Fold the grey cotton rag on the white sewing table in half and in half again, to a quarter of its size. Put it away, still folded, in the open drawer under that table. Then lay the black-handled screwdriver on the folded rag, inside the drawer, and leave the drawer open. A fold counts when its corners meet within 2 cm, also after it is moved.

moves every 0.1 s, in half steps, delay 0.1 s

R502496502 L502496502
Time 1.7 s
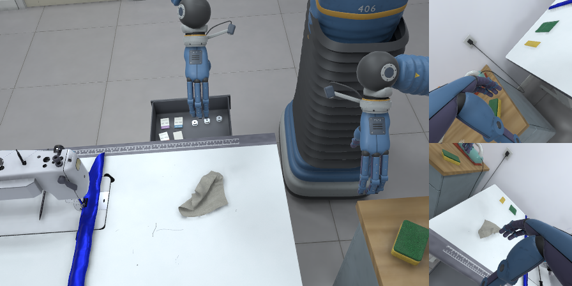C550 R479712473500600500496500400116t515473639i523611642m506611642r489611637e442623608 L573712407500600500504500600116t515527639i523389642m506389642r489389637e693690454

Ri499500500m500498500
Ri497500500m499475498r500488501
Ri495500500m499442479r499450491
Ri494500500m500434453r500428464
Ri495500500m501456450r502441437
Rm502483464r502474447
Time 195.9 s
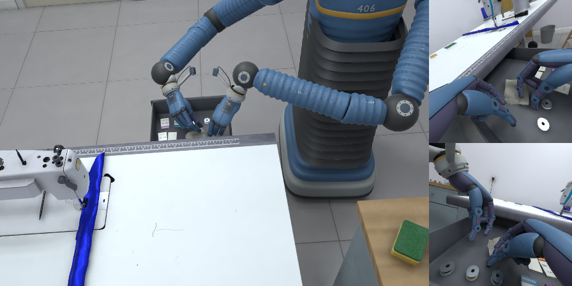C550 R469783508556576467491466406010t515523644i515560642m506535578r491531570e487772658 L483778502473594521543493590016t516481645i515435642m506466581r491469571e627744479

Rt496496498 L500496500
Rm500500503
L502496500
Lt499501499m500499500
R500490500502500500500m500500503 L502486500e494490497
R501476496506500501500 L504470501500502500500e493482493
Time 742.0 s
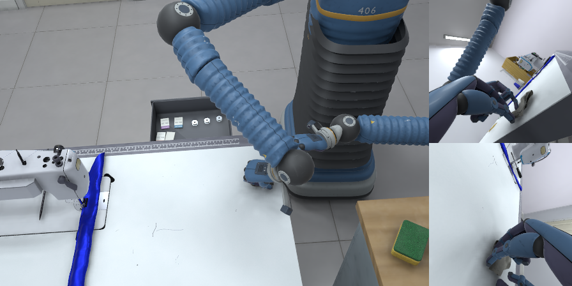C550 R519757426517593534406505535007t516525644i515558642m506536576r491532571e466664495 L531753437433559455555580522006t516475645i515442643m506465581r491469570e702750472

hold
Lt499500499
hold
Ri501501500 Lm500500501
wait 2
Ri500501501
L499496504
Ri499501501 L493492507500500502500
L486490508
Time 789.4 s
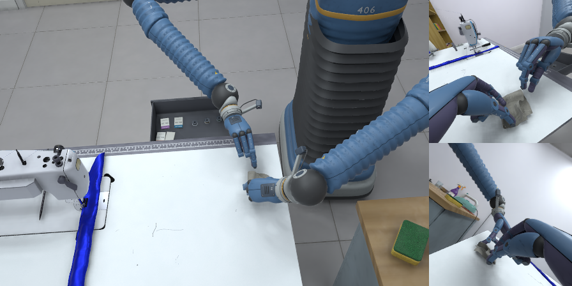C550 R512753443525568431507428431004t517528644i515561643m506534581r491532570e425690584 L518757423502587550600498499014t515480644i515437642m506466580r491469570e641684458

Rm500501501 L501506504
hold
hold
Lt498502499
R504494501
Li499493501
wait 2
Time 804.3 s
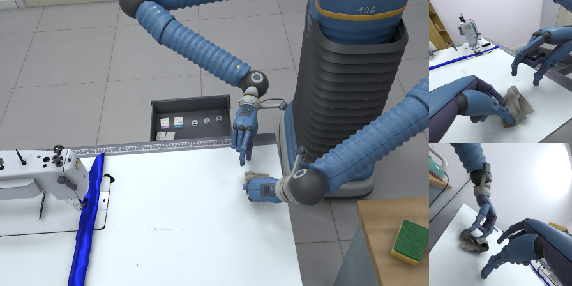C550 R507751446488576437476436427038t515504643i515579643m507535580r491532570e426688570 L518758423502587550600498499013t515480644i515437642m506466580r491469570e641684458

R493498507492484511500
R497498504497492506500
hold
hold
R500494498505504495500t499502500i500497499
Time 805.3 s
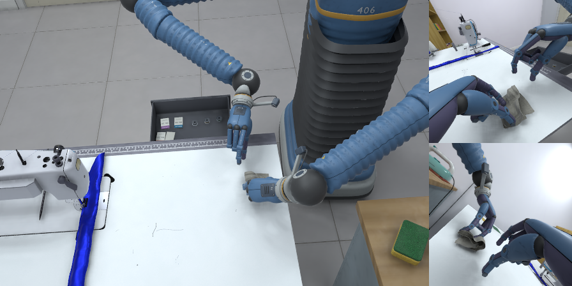C550 R504749446491581442475441423031t515508644i515573643m506535580r491532570e425688575 L518758423502587550600498499014t515480644i515437642m506466580r491469570e641684458

R491482484529530473500t499501500i500499500e506472454
R491484484529530473500t499505501i500495499m500499498r500500498 Li499496501
R493490484526530470500t499501500i500500499m500499500r500499500 Lt498503500
R491492482520532467500i501500500r500500501
R493496482517530464500t499503500i500498499m500499499r500500499
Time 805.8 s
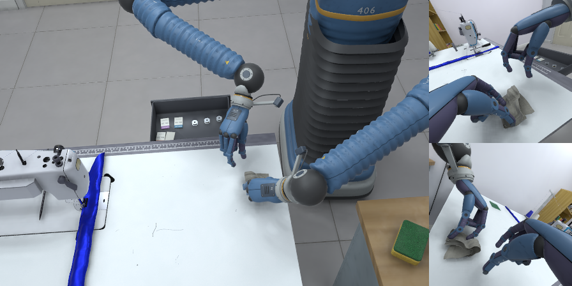C550 R501747443503594465441473423025t516511644i515567642m506536580r491531569e427682565 L518757423502587550600498499014t515480644i515437642m506466580r491469570e641684458

R493498482515530462500i500497500m500499496r500501497
R493500481513530462500m500500496r500500496 Lt498501500
R493502481513532462500t499503500m500500496r500501496 L504506503
R493504481513530464500t499501500i500504501m500499502r500500503
R495502481513530464500m500499502 Lt498501499
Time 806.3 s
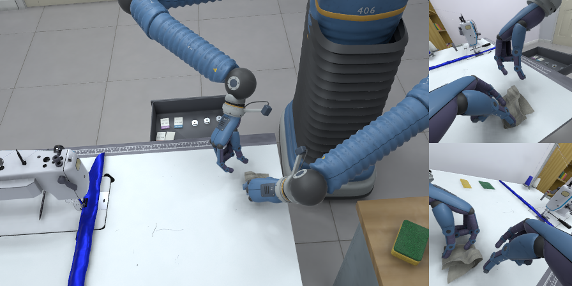C550 R500748438528593474419508443022t515513644i515565642m506536577r491532566e428681560 L518757423502587550600498499014t515481645i515437642m506466580r491469570e641684458

R495504483513530462500i500503500
R495504483513530464500e502494488
R496504489510526469500
R501504492506518477500
R509512497504510487500
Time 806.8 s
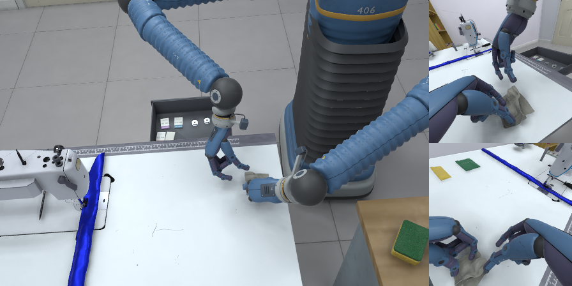C550 R500749433550582473415541468024t515513644i515569642m506536578r491532570e428680558 L518757423502586550600498499013t515479644i515437642m506466580r491469570e641684458

R517516497
R520520500
R518518501
R512508502
R506500503 Lt497503499
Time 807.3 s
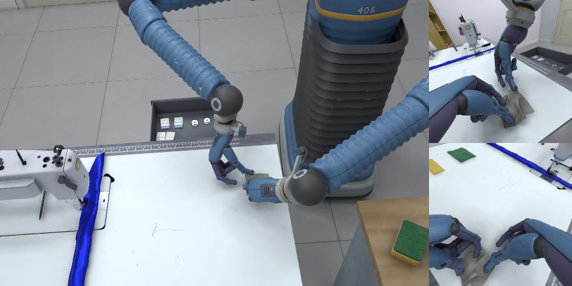C550 R504754432554580473416547473024t515513644i515569642m506536578r491532570e429681555 L518757423502586550600498499013t515479644i515437642m506466580r491469570e641684458

hold
hold
R509496504
R519496506
R523498508
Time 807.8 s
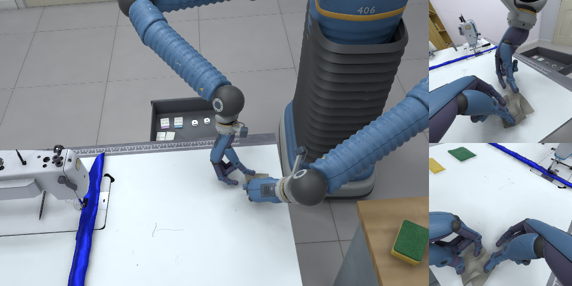C550 R505754433554580473416547473024t515513644i515569642m506536578r491532570e429681555 L518757423502586550600498499013t515479644i515437642m506466580r491469570e641684458

R523498508
R521496508 Lt497504499
R521496506
R519496506
R517496505
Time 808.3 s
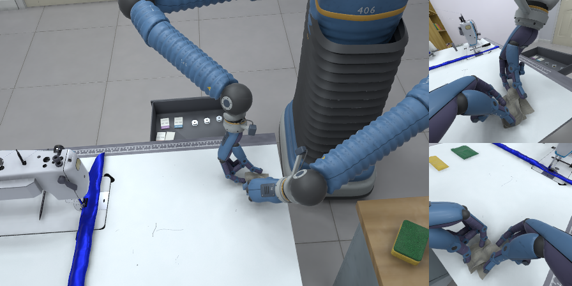C550 R510755434554580473416547473024t515513644i515569642m506536578r491532570e429681553 L518757423502586550600498499014t515480644i515437642m506466580r491469570e641684458

R517496505
R517496505
R517498505
R517498505e504492487
R517498505e504492489
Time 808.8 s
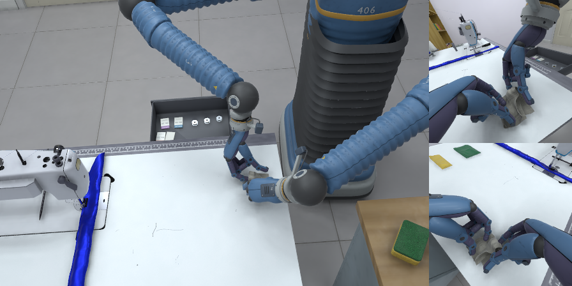C550 R514755435554580473416547473025t515513644i515569642m506536578r491532570e430681551 L518757423502586550600498499014t515480644i515437642m506466580r491469570e641684458

R515494505
R515494507
R517498507
R517498505 Li498497502
R515498505
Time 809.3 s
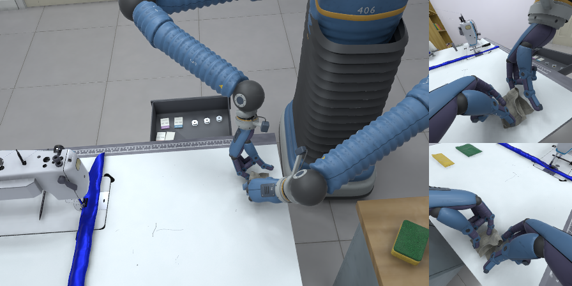C550 R518755437554580473416547473025t515513644i515569642m506536578r491532570e431679549 L518757423502587550600498499014t515480644i515437642m506466580r491469570e641684458

R509496504
hold
hold
hold
R508496499502502502500 L504506503i498496501
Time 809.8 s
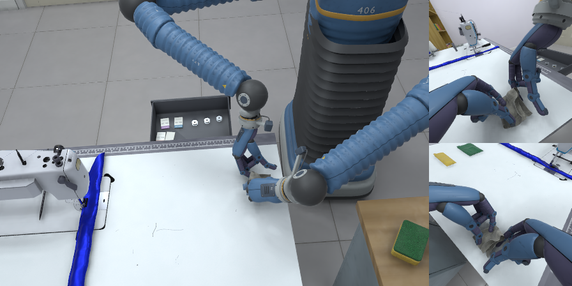C550 R520755437554580473416547473025t515513644i515569642m506536578r491532570e431679548 L518757423502586550600498499014t515480644i515437643m506466580r491469570e641684458

R514494499
R519492497 Lt499502500i499496501
R517492497 Lt499501500i499496501
R518492499
R518494501
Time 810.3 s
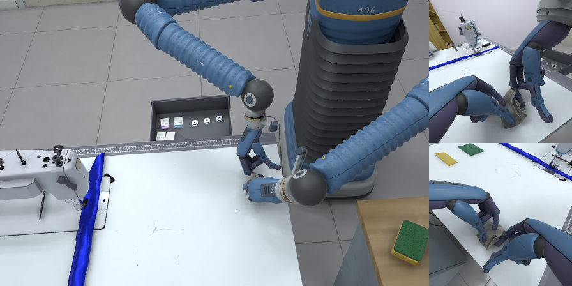C550 R523754436553581473415546474025t515513644i515569642m506536578r491532570e432679544 L518757423502586550600498499014t515480644i515437642m506466580r491469570e640684458

R515496505 Li499496501
R512498510
R509498518
R504496525
R501496529
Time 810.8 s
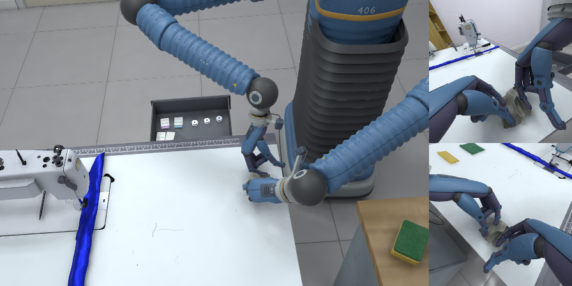C550 R527754439553581473415546474025t515513644i515569642m506536578r491532570e433679543 L518758423502586550600498499014t515480644i515437642m506466580r491469570e640684458

R501496529
R498494522499496506500 Lt498500500
R495490517498490512500
R489484514498484524500e500492500
R485480514496478532500e500486498
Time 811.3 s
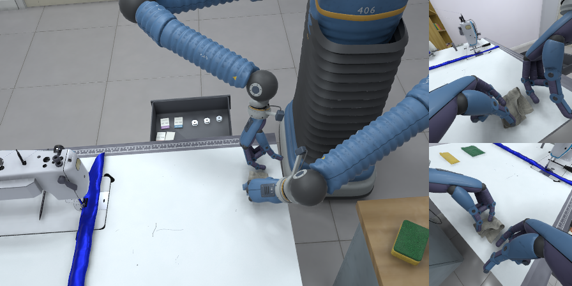C550 R525753445549583474414541469025t515513644i515569642m506536578r491532570e431680548 L518758423502586550600498499014t515480645i515437642m506466580r491469570e640684458

R485478514495472538500e503486494
R481480515493472541500
R481482513489472541500 L503506505
R482488511487472538500
R482494507483470536500
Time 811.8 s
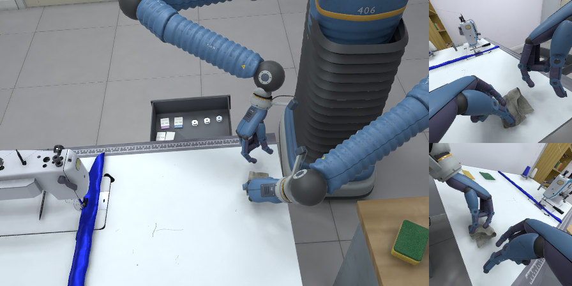C550 R519749448523595477416507446025t515513644i515569642m506536578r491532570e431677548 L518758423502587550600498499014t515480645i515437642m506466580r491469570e640684458

R483498503478470535500
R483500503476470534500
R483500503476472534500
R483502503476472534500e487514536 Lt497500500
R481504503478470533500
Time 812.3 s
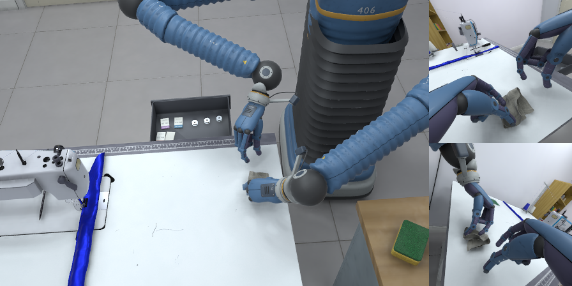C550 R512749448500592461437470428025t515513644i515569642m506536578r491532570e429681555 L518758423502587550600498499014t515480645i515437642m506466580r491469570e641684458

R481502503478470533500
R479504504476470532500e489534559
R481504505476472532500e490532557
R481504503479474529500 Li498497502
R486502501484480521500 Lt497501499
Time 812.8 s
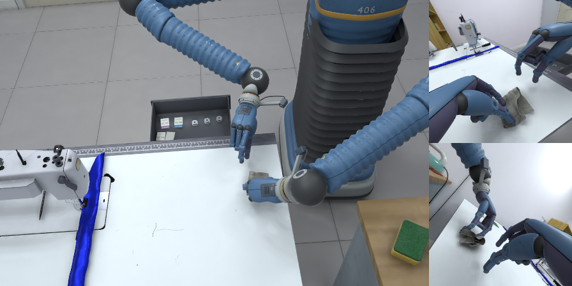C550 R506750447487580442472441425025t515513644i515569642m506536578r491532570e426687568 L518758423502587550600498499014t515480645i515437642m506466580r491469570e641684459

R492500501489486514500
R498498500495494507500 L504506503
R500496500497498504500 Li499497501
hold
hold
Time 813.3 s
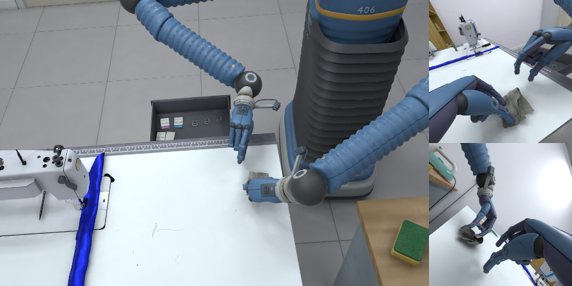C550 R504751447485575435485433427025t515513644i515569642m506536578r491532570e425689574 L518757423502586550600498499013t515479644i515437642m506466580r491469570e640684459

R500494498505504493500t499498499i500503500 Lt498503499
R497490495510510488500t500496499i500505500
R494484489518518481500
R492482486523524476500t499497500m501499501
R491482484525526472500
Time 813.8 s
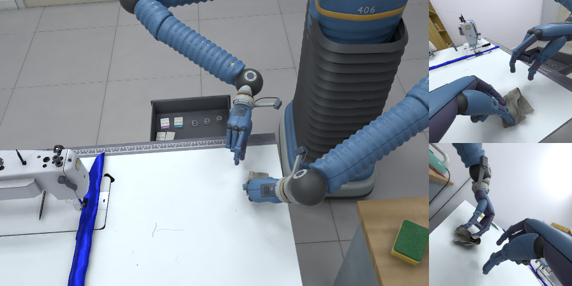C550 R503750446488582444470443423029t516511644i515574642m506536578r491532570e426687572 L518757423502587550600498499013t515479644i515437642m506466580r491469570e640684459

R489482484528528470500m500499501 Lt498504499i499497501
R489484482530530469500m500499502
R493486482530530469500
R495490485524528466500
R496492487519528465500e504484478
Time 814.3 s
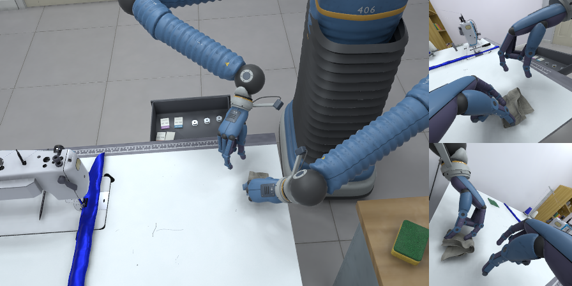C550 R501747442502595468438476425031t516509644i515574642m506535579r491532570e427683563 L518757423502586550600498499013t515479644i515437642m506466580r491469570e640684459

R496496489513530464500e502484486 Lt498504499
R498498489511532461500e504494489 L503504505
R500500490511532461500 Lt497505499
R502502490511530461500
R502502490511530461500 Lt498505499
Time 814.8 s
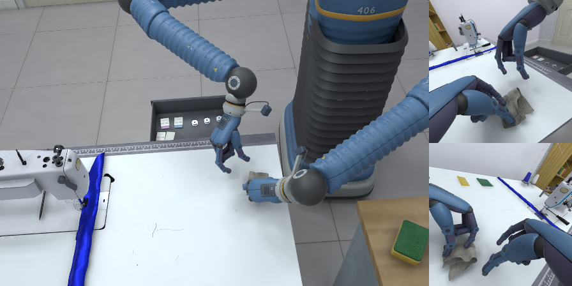C550 R501748439528593475417511445031t516509644i515574642m506535579r491532570e428680560 L518757423502587550600498499014t515480644i515437642m506466580r491469570e641684458

R502504490511530461500
R501506492511528463500
R503506494510526467500 L503506505
R507504495506518477500
R513504496504510487500 Lt497503500
